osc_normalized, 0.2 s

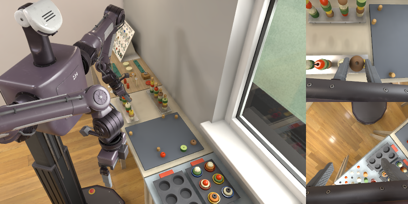R 389 -213 478, 0 0 -100, 0 100 0, 110. L 160 484 170, 42 26 -87, 54 -84 0, 36. Base. Camera 636 -639 1166, -21 73 -65, 96 27 0

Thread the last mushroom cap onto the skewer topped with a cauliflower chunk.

[-0.001, 0.002, 0.001, 0.000, 0.000, 0.000, -1.00, -0.108, 0.166, -0.015, 0.006, -0.001, 0.117, 0.39, 0.000, 0.000, 0.000]
